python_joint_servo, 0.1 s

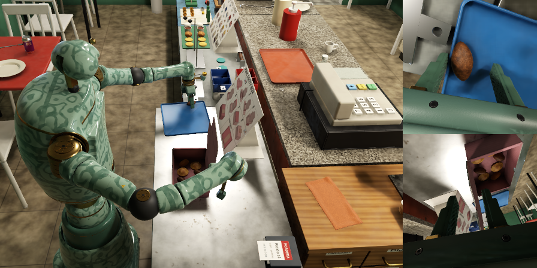R joints 94 43 -82 71 149 -99 -28, 567 -204 1063, -7 57 -82, -99 4 11, 35. L joints 50 47 -24 47 89 -101 -160, 522 549 841, 10 -11 -99, 12 -98 12, 63. Torso joints 340. Base. Camera 384 -1093 2045, 9 75 -66, 99 -10 3
right.servo_j([1.638, 0.743, -1.429, 1.234, 2.599, -1.724, -0.494])
right.gripper.move(0.035)
left.servo_j([0.874, 0.824, -0.411, 0.813, 1.555, -1.766, -2.787])
left.gripper.move(0.063)
torso.move(0.340)
base.move(0.000, 0.000, 0.000)

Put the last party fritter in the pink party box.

right.servo_j([1.637, 0.743, -1.429, 1.232, 2.600, -1.724, -0.496])
left.servo_j([0.837, 0.820, -0.418, 0.911, 1.571, -1.787, -2.694])
left.gripper.move(0.062)
